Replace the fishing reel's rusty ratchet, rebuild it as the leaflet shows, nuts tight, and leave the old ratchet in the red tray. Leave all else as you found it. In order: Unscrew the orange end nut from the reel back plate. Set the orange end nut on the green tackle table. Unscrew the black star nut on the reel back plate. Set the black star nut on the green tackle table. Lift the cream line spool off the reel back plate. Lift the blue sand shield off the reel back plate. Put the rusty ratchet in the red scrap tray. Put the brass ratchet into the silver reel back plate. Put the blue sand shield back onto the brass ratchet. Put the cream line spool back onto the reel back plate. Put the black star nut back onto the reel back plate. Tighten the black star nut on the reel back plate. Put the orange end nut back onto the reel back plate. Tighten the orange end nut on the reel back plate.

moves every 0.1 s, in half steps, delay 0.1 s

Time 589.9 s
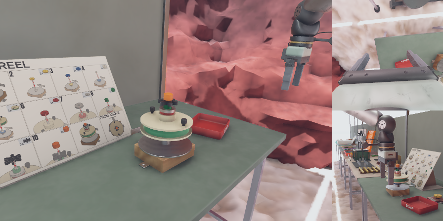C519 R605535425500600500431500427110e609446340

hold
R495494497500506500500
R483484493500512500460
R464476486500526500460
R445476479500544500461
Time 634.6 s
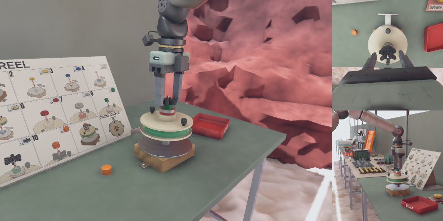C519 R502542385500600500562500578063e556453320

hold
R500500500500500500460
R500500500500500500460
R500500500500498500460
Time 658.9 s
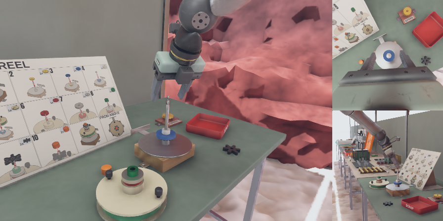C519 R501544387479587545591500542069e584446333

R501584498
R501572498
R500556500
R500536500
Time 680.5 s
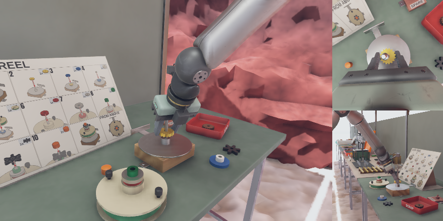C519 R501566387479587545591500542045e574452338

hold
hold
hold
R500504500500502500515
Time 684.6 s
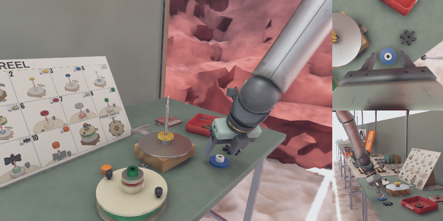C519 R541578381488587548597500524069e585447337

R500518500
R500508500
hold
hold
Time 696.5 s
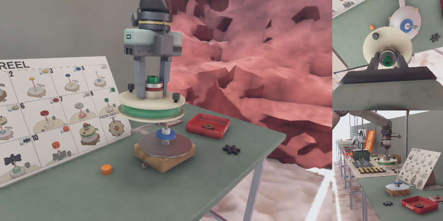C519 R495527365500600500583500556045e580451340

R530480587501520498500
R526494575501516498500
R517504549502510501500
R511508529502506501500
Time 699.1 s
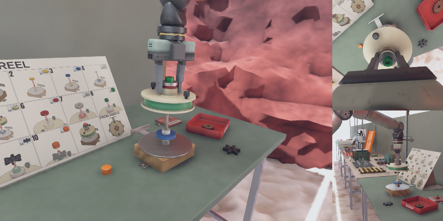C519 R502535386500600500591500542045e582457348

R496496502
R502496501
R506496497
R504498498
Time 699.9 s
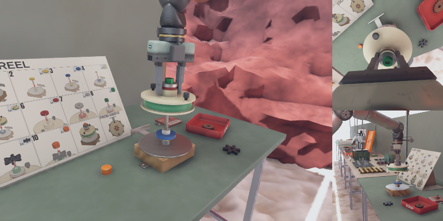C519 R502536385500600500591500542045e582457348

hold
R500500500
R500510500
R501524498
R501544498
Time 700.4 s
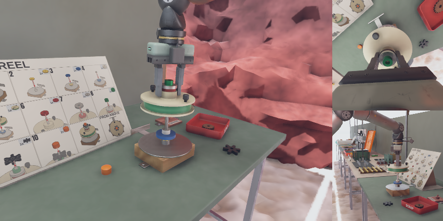C519 R502539385500600500591500542045e581457349

R500558500
R500556500
R500546500
R500530500
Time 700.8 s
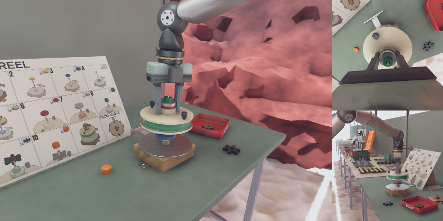C519 R502551385500600500591500542045e580461352

R500516500
hold
R500500500
hold
hold
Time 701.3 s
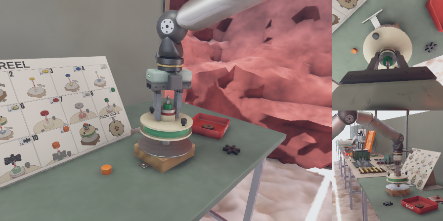C519 R502553385500600500591500542045e579462352

R500502500500500500514
hold
hold
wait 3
R500492500
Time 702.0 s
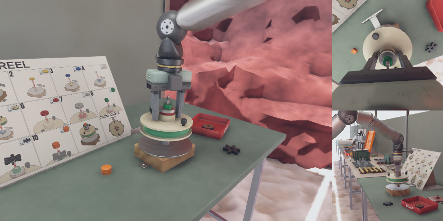C519 R502553385500600500591500542059e579462352

R500480500
R500462500
R502446501
R500434500
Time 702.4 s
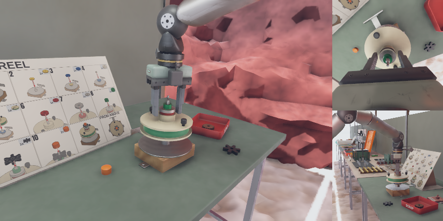C519 R502547385500600500591500542059e581459350

R500432500
R506444501
R517460503500500500506
R533478507
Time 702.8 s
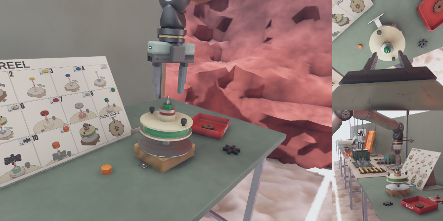C519 R503534386500600500591500542064e583455347

R549494512
R565510515
R579524518
R585542521
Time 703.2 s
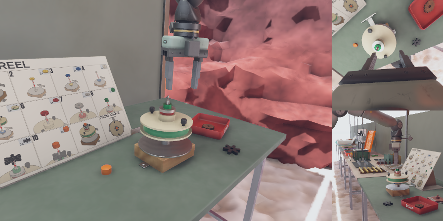C519 R515534388500600500591500542065e592451345

R585560521
R586578520
R587588521
R586592520
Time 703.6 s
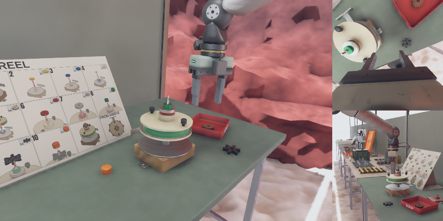C519 R534548393500600500591500542065e602451346

R581590519
R569584517
R555576513
R534558508
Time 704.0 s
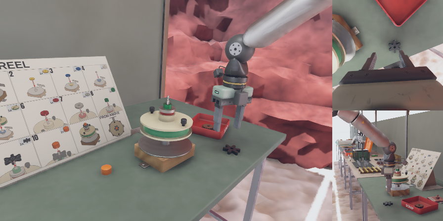C519 R551568397500600500591500542065e607455352

R520542505
R509526501
R502514501
hold
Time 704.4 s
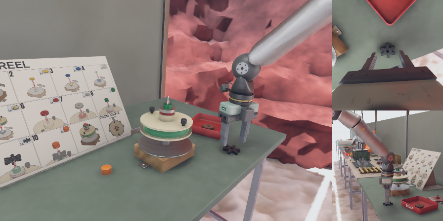C519 R555576398500600500591500542065e607458355

hold
hold
R500506500
R499514502
R500520500
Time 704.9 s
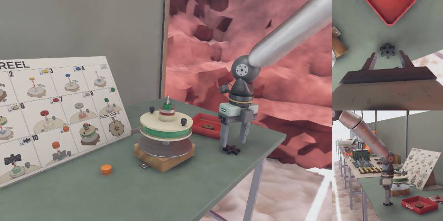C519 R555578398500600500591500542065e607459356

R500524500
R500520500
R499512502
R500506500
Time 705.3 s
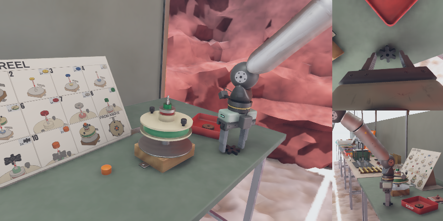C519 R555582398500600500591500542065e606461358

hold
hold
hold
R500500500500502500460
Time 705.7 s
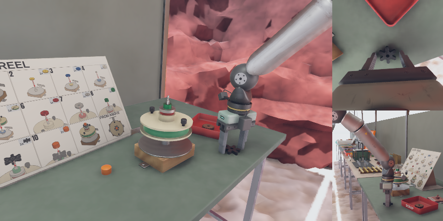C519 R555583398500600500591500542065e606461358

R500500500500502500460
R500500500500500500460
R500500500500500500490
R500494500500500500490
R500486500500500500490
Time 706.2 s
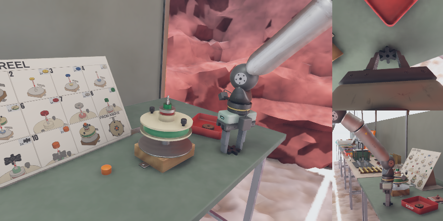C519 R555582398500600500591500541049e606461358

R498470499
R494450499500498500500
R481432496500494500500
R466420492500492500500
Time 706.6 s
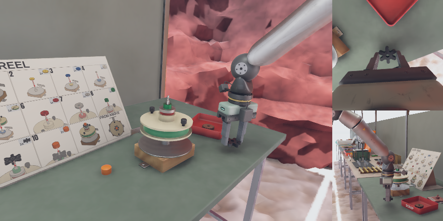C519 R553572398500600500590500543049e607456353

R448414486500488500500
R429412482500482500500
R417414480498480499500
R411414478498480499500
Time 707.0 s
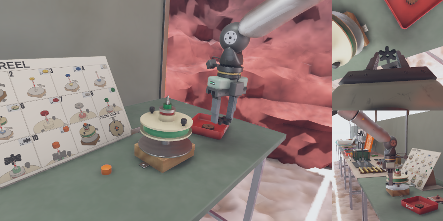C519 R538552394500600500584500554049e603451348

R410416480500478500500
R411422478500478500500
R413438479500478500500
R413456479500480500500
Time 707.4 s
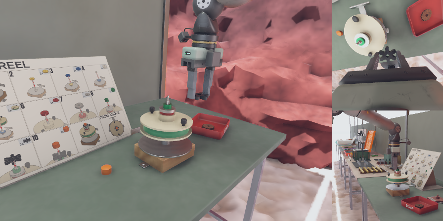C519 R518535389500600500574500567049e594452347

R421476482500482500500
R433490484500484500500
R453500489502488501500
R474508494
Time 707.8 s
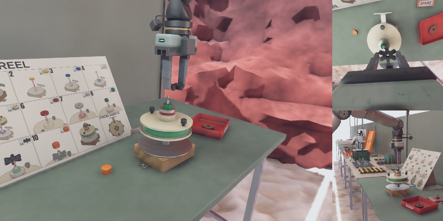C519 R503532386501600500565499576049e584457349

R488512497499498502500e496512511
R496516500
R500514500
hold
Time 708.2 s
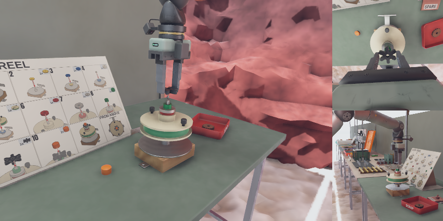C519 R502535385500600500565500576049e583458351

hold
R502500501
hold
R499504502
R499510502
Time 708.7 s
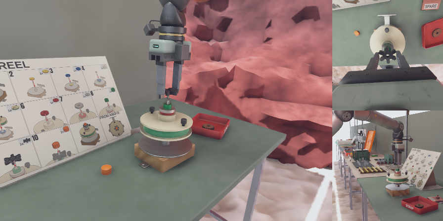C519 R502535385500600500565500576049e583459351

R500514500
R500516500
R500518500
R500518500
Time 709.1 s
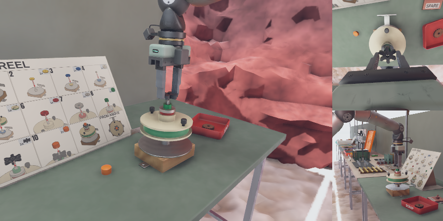C519 R502539386500600500565500576049e583459352

R500516500
R499512502
R500508500
R500504500
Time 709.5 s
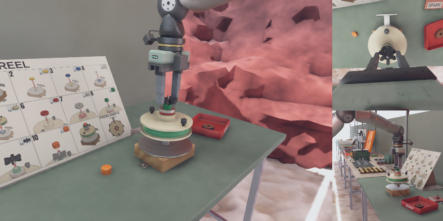C519 R502541386500600500565500576049e583460352

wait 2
R500504500500544500500
R500504500500588500500
R500504500500602500500
R500504500500602500500
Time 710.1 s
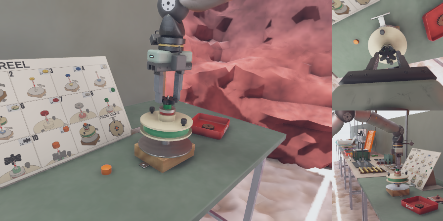C519 R502541386500600500590500543049e580458349

R500504500500602500500
R501504498500604500500
R501504498500606500500
R501504498500604500500
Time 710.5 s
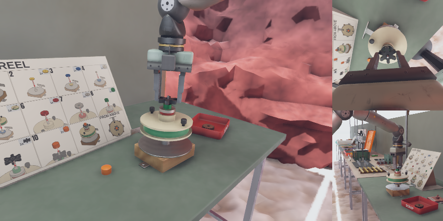C519 R502541386500600500594500467049e577455343

R501504498500604500500
R501504498500604500500
R501504498500604500500
R501504498500604500500
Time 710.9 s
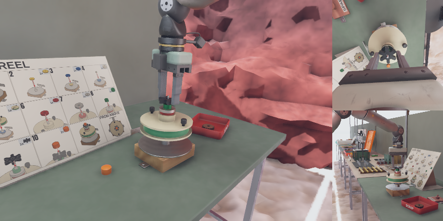C519 R502541386500600500543500410049e573453338

R498504499500604500500
R498504499500604500500
R498504499500604500500
R498504499500604500500
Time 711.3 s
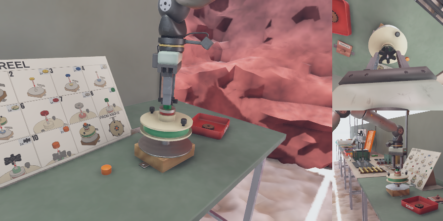C519 R502541385500600500466500406049e570452334

R498504499500604500500e489498487
R498504499500604500500
R498504499500604500500
R498504499500604500500
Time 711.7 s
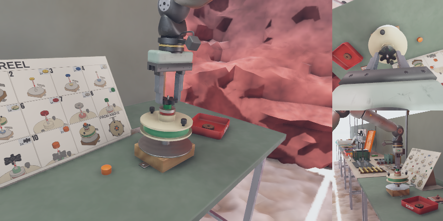C519 R502541385500600500409500458049e567452330

R498504499500604500500
R500504500500604500500
R499504502500604500500
R499504502500604500500
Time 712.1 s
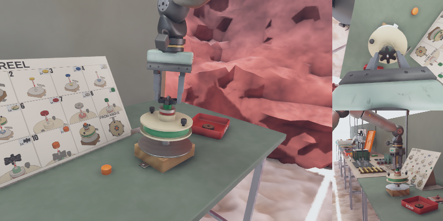C519 R502541385500600500406500535049e563452327

R499504502500604500500
R499504502500604500500
R500504500500604500500
R500504500500604500500
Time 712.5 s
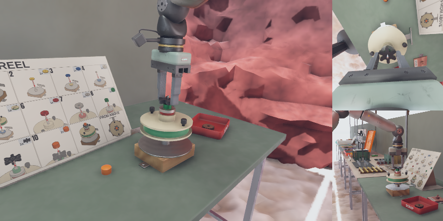C519 R502541385500600500459500591049e559452323

R500504500500604500500
R500504500500604500500
R502504501500604500500
R502504501500598500500
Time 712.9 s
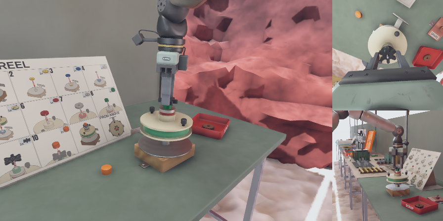C519 R502541386500600500535500594049e555453319

R500504500500562500500
hold
hold
hold
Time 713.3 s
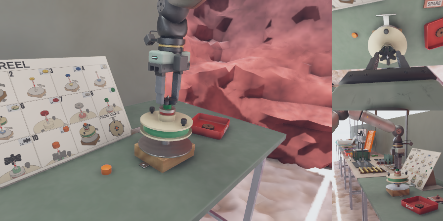C519 R502541386500600500567500575049e554454317

R500504500500502500514
hold
R500502500500500500500
hold
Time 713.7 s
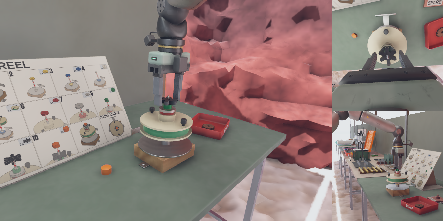C519 R502542386500600500567500574063e553454317

R500500500500474500500
R500500500500430500500
R500500500500402500500
R501498498500394500500
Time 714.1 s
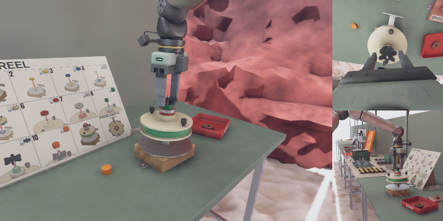C519 R502542386500600500528500596063e556453320

R501500498500392500500
R501500498500390500500
R500500500500390500500
R500500500500392500500
